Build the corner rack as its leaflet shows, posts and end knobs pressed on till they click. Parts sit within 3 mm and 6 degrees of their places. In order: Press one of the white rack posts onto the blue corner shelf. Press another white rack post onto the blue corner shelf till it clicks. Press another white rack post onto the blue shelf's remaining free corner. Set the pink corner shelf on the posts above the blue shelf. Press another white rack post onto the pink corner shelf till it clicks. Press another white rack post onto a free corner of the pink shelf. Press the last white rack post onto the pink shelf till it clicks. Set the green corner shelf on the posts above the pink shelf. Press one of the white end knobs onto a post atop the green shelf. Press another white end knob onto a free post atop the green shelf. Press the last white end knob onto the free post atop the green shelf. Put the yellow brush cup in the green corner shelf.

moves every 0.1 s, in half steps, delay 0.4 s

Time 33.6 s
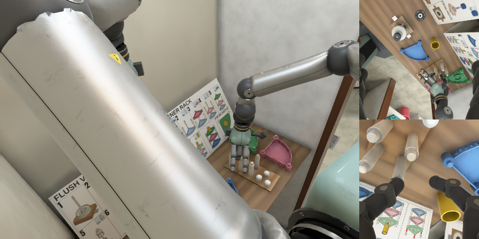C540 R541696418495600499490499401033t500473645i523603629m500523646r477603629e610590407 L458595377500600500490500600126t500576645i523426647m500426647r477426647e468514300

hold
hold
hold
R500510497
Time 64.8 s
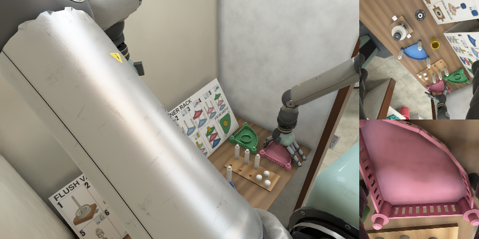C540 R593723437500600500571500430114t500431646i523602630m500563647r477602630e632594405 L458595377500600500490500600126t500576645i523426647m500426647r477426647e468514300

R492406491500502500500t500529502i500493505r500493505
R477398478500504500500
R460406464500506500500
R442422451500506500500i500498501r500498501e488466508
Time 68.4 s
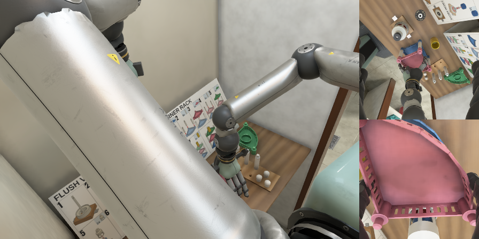C540 R522694380500600500559500420111t500434646i523579645m500563647r477579645e583588401 L458595377500600500490500600126t500576645i523426647m500426647r477426647e468514300

hold
hold
Rt500515503m500477502
Rt500499500m500500501
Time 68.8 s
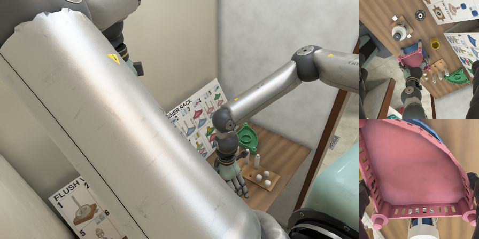C540 R522696380500600500560500420111t500434646i523579645m500563647r477579645e583589401 L458595376500600500490500600126t500576645i523426647m500426647r477426647e468514300

Rm500501500
hold
Rt500499500m500499500
Rm500500501
Rt500495501i500502499m500504501r500502499
Rt500493500i500512493m500509500r500512493
Ri500514492m500507500r500514492
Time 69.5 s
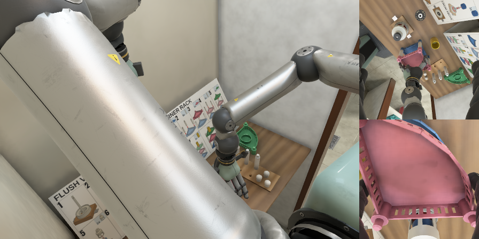C540 R522696380500600500560500420117t500431645i523579645m500566647r477579645e583589401 L458595377500600500490500600126t500576645i523426647m500426647r477426647e468514300

Ri500513492m500503499r500513492
R501494498i500512491r500512491
R501488498i500510492r500510492
R503480500m500501500
R503472500m500501500
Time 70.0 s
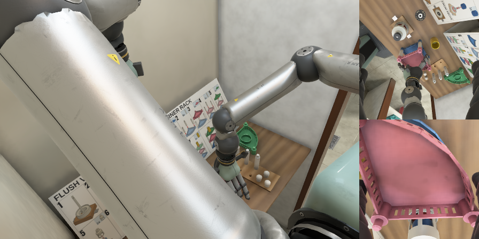C540 R522696380500600500559500420126t500425645i523590639m500574647r477590639e583589401 L458595376500600500490500600126t500576645i523426647m500426647r477426647e468514300

R501468498i500502498r500502498
R503464497
R506464502
R512470513500502500500
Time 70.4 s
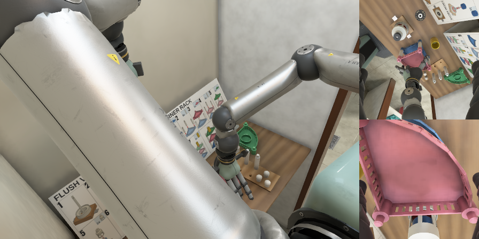C540 R522693380500600500559501420126t500424645i523601631m500574647r477601631e584587402 L458595377500600500490500600126t500576645i523426647m500426647r477426647e468514300

R521480528500506500500t500503500m500496500
R528490542500512500500t500507500m500493500e529488512
R536498551500516500500t500510500m500491500e537492512
R539504553500518500500t500511499m500490499e542498512
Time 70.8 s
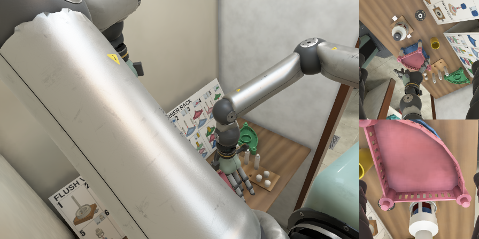C540 R523686381500600501559501419126t500424645i523602629m500574647r477602629e586583403 L458595376501600500490500600126t500576645i523426647m500426647r477426647e468514300

R540506555500520500500t500509499m500490499e543504510
R539508553500520500500t500508500m500489500e538502508
R537510555500522500500t500506500m500489500
R537512555500522500500t500506500m500489500
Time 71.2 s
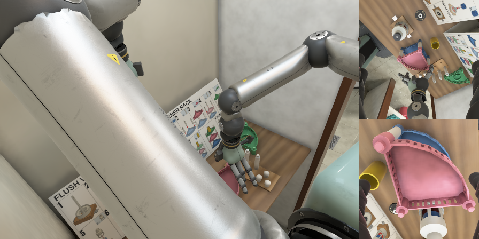C540 R529684391500600501551501414115t500432646i523602629m500565647r477602629e595581406 L458595377501600500490500600126t500576645i523426647m500426647r477426647e468514300

R537514555500520500500t500507499m500489500
R537514552500520500500t500508499m500489500
R537514552502520501500t500508499m500488500
R537516555502522501500t500508500m500488500
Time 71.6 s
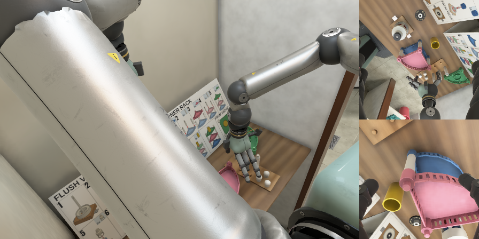C540 R537686403500600500536500407093t500441645i523602629m500552647r477602629e604581408 L458595377500600500490500600126t500576645i523426647m500426647r477426647e468514300

R537520552500520500500t500509500m500488500
R535524548500518500500t500509500m500488500
R529524543500516500500t500509500m500495500
R521524531500510500500t500509500m500495500
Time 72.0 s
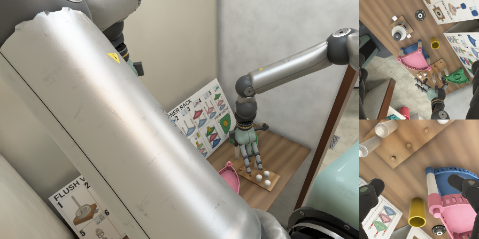C540 R545690415500600500522500402072t500449645i523602629m500539646r477602629e611583409 L458595377500600500490500600126t500576645i523426647m500426647r477426647e468514300

R513522516t500510500
R506516508503502500500t500512500
R502508501t500502500m500498500
Rt500506499i500498502m500488497r500498502
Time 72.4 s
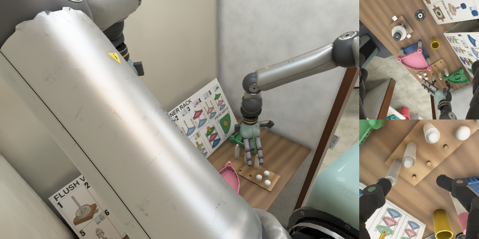C540 R552696426500600500509500400052t500459645i523602629m500528647r477602629e614586408 L458595377500600500490500600126t500576645i523426647m500426647r477426647e468514300

R500498497500500500500t500501500i500501500m500499500r500501500
Rt500505500
Rt500504500m500506501
R503498497t500506499i500499501m500492498r500499501
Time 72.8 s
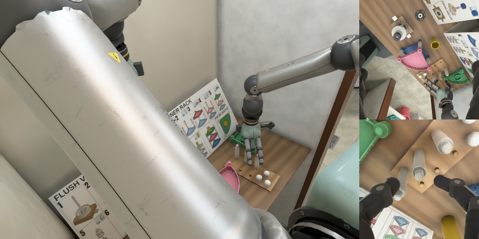C540 R553699428500600500507500400040t500467645i523602629m500525646r477602629e613587408 L458595377500600500490500600126t500576645i523426647m500426647r477426647e468514300

R503500497t500501500i500501499m500502500r500501499
R501510498t500501500i500501499m500499500r500501499
R500522497m500505501
R501532496
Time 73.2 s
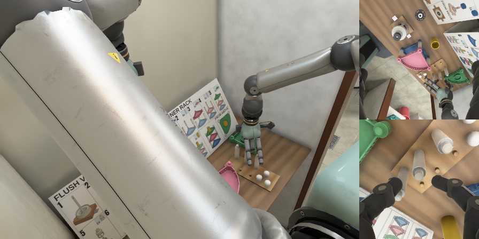C540 R553699428500600500507500400035t500471645i523602630m500524646r477602630e613587408 L458595377500600500490500600126t500576645i523426647m500426647r477426647e468514300

R500534497m500500501
R501528498m500500501
R500518497t500506499i500500499m500490497r500500499
R500508497t500500501i500502498m500499500r500502498
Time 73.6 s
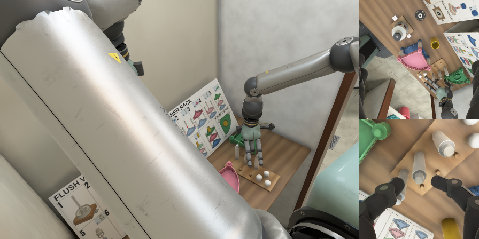C540 R554703428500600500507500400033t500473644i523601631m500523646r477601631e612590407 L458595377500600500490500600126t500576645i523426647m500426647r477426647e468514300

Rt500501500i500502498m500498499r500502498
Rt500500501i500503498m500504501r500503498
Rt500501500i500503497m500500501r500503497
Rt500505500m500497501
